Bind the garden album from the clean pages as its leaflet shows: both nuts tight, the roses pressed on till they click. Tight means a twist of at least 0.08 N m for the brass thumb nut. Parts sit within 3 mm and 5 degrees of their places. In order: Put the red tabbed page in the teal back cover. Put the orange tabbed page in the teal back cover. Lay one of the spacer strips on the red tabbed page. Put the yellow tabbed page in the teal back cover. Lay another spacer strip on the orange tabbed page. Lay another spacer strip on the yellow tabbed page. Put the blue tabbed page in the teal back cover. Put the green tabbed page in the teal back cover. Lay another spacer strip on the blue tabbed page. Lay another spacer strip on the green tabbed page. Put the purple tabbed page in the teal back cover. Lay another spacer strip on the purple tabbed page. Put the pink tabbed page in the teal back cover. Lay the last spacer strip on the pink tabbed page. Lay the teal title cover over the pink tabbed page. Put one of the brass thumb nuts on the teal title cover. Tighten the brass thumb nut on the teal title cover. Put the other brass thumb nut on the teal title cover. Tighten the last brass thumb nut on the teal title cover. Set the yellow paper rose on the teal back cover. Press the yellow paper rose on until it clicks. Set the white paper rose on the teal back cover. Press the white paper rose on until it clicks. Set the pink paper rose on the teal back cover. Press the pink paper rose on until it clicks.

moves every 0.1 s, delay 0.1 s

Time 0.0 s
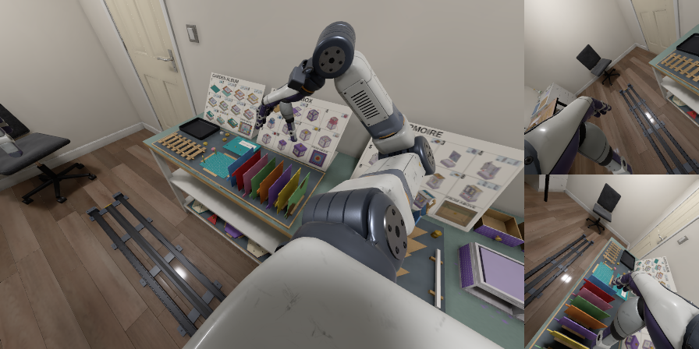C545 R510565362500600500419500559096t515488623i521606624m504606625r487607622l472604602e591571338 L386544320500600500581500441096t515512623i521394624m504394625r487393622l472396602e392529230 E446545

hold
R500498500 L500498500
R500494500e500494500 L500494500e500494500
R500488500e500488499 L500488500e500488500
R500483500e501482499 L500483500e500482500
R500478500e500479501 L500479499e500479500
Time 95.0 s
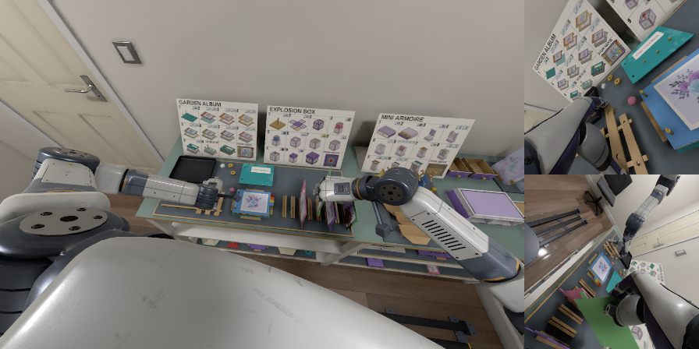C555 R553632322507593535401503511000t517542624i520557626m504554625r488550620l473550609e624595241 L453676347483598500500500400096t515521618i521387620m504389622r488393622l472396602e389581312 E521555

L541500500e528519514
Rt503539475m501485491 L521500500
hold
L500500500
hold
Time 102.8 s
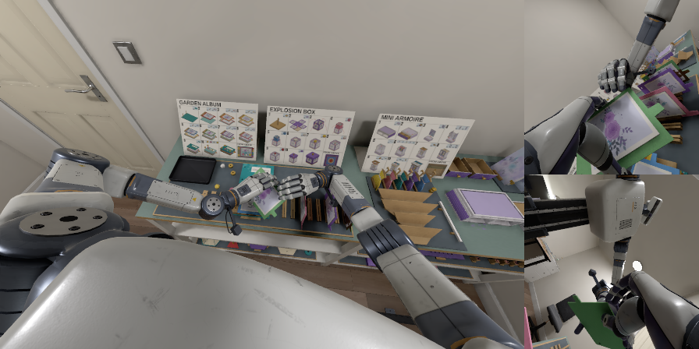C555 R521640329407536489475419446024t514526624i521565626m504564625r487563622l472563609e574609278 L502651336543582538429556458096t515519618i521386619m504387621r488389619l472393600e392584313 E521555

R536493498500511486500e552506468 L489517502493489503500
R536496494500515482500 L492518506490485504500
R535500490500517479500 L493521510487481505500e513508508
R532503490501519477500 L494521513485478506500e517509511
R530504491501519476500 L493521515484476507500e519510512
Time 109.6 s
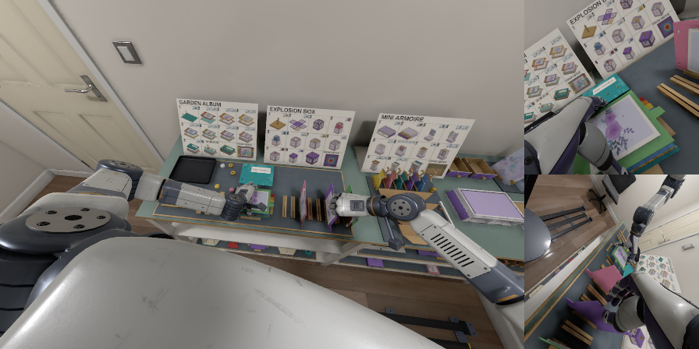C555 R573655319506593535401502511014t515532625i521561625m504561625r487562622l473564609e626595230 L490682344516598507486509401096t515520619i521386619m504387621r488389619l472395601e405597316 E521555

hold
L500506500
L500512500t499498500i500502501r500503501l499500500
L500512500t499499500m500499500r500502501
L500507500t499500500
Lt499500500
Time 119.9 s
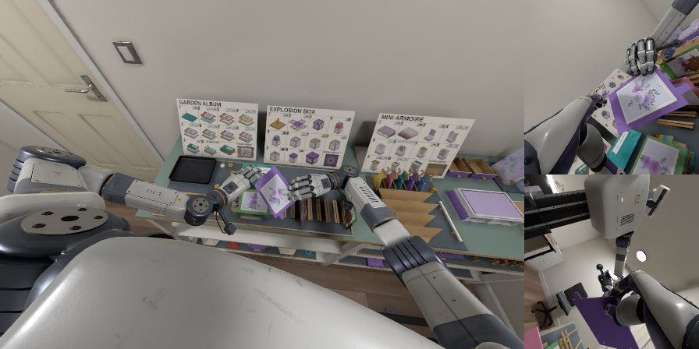C555 R525640328410543495465422448000t517543624i522557626m507554625r488550621l472551609e585611272 L491643336533584544436554445096t515529613i521378613m504377614r488377611l472382592e385578309 E521555

R485505502500496504500 L516494492505508497500
hold
R500500500i497472485m502488493
hold
L500501501
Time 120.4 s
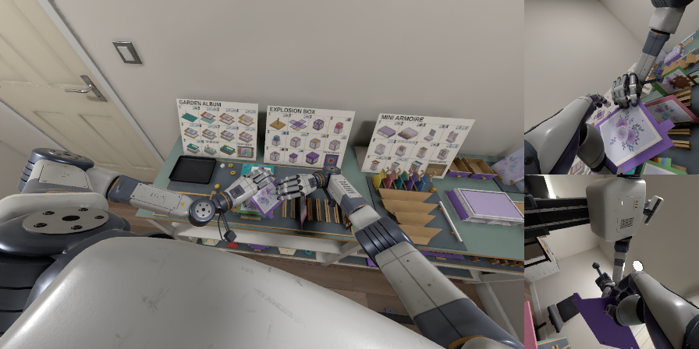C555 R517641329407536488475419446000t516542624i522556625m502554625r487551621l472551609e573608280 L498640332543578545432561459096t515529613i521378613m504377614r488377611l472382592e387580310 E521555

L502505504498501500500e504499505
L505509508496501500500
L507513510495502501500
L507515510496502501500
L506514508497501500500
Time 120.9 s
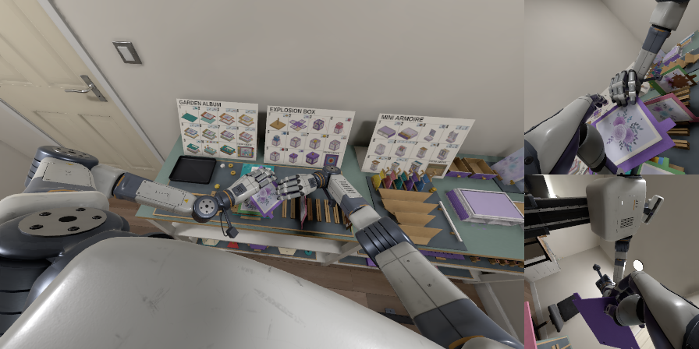C555 R517642329408536488475419446000t516542624i522557626m502554625r487551621l472551609e573608280 L500644335543580541431559457096t515529613i521378613m504377614r488377611l472382592e389580312 E521555

Rt498539477m503487493 L505511506t500498502i500501501m500501501r500502502l500501500
L504507503t500497502
L503504501i500504503m500504503r500503503l500502502
Lt500499500i500501500m500501500r500503503
L501501499t500496502i500503501m500502500r500505503l499501501
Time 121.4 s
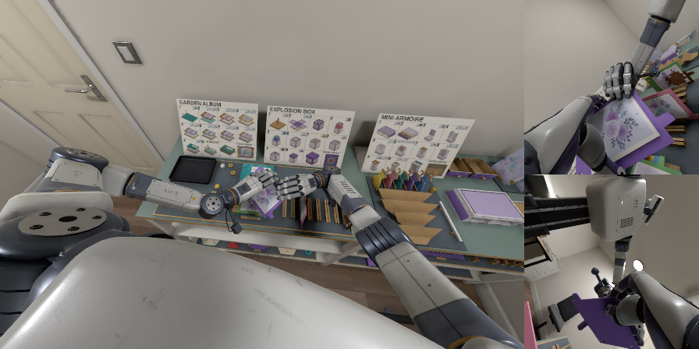C555 R517642329408536488475419446000t516542624i522556625m504554625r487551621l472551609e573608280 L502649337544581538431558456096t515527615i521379615m504378616r488379613l472386595e392583314 E521555

L501500499t500493503i500503501m500502500
L501500499t500496502i500502501m500501501l500502501
L501499499t501497501i500501501r500501501
L501500499t501497502i500502502m500501501r500501501l500501501
L501500499
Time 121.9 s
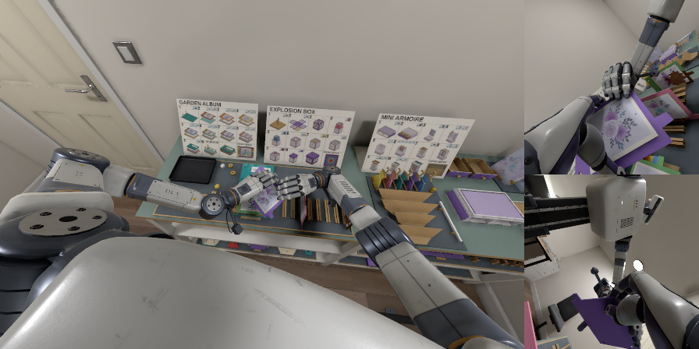C555 R517642329408536488475419446000t516542624i522556625m504554625r487551621l472551609e573608280 L503649337543581539431558456096t515522617i521382616m504381617r488384616l472388596e392584314 E521555

Rt498539476i497471484m501486492 L501500499t500496502i500503502m500502502r500502501l500502502
L501500499t500494502i500504502m500503502r500502502
Lt501494502i500504502r500502502l500502501
Lt502494502i500505502m500502501r500502501l500502501
Lr500504501
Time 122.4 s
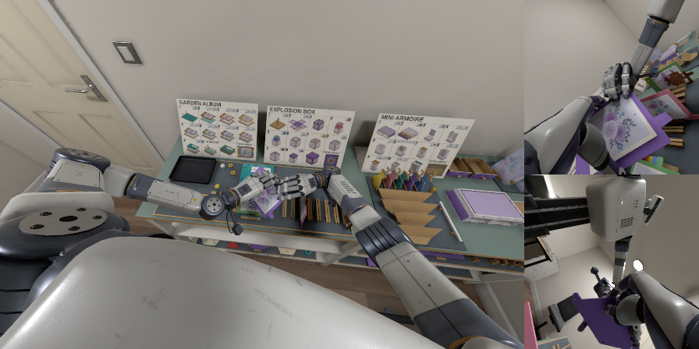C555 R518642329408536488475419446000t515542624i521556625m501554625r487551621l472551609e573608280 L503649337544581539431558456096t514519618i521383617m504384619r488385618l472390598e393584314 E521555

Lm500502500l500501501
Lt501495502i501504502m500501500r500501500
Rt499530485i498477489m504488494r501499500
Rt498511496i499492497m502496498r500499500 Lm500500501
R499499500t500499500i500501500m499501500r500501500l500501500 Lt501496502
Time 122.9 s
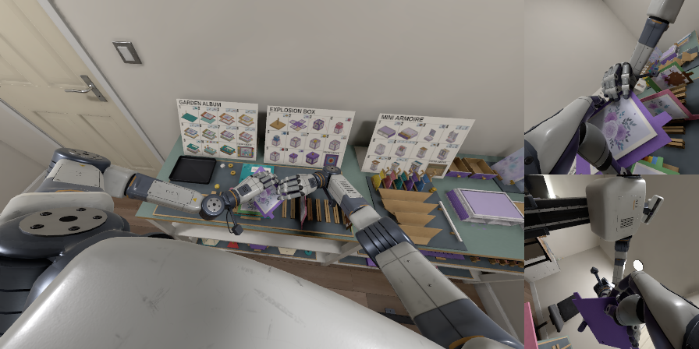C555 R518642329408536488475419447000t516542624i521556625m501554625r488551621l472551609e573608280 L503649337544581539431558456096t514518619i521384618m504386619r488387618l472391599e393584314 E521555

R499499499t499497500i500503500m498503500r500503500l500504500
R499499499t499496500i500505500m498505500r500505500l499506500
Rt499488499i500511499m500510499r499509500l500510500
R501498500t499487499i500508500m502508500r500508500l500508500 L499501500
R512495501t499491499i500501500l501509500 L495505498
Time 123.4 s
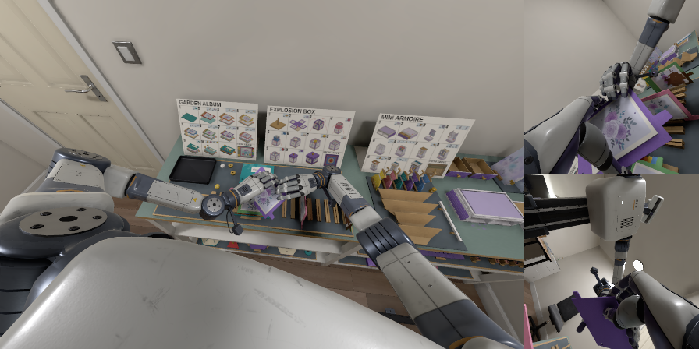C555 R517641329408536488475419446012t516535624i521563625m500560625r487556621l472558609e573609279 L503649337544581538431558456096t515519619i521384618m504386620r488387618l472391599e393584314 E521555

R524491502500501499500t500498500m503501500r500505501 L491510497
R526491501500506493500t500502501m502500500 L489515499497495502500
R520494499500511487500r500503500 L490517503493490503500
R517496496500514482500 L491518506490486504500t499496501i500504502
R516498495500517479500e548502460 L492520510487482505500e512507508
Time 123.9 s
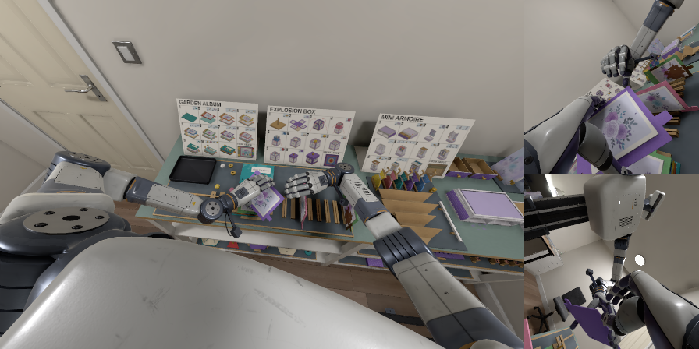C555 R526638329411545495464422449021t515529625i521564625m504565625r487564622l473567609e585610272 L499655336540584537433554449096t516519619i521384618m504386620r488387618l472391599e392585312 E521555

R513500494500519477500 L493522513485478506500
R511503493501519476500 L494521515484477507500
R510505493501519476500 L494521516483477507500
R509505493501519477500 L494520516484477507500
R508506493500519476500 L494521515484477507500e523508513
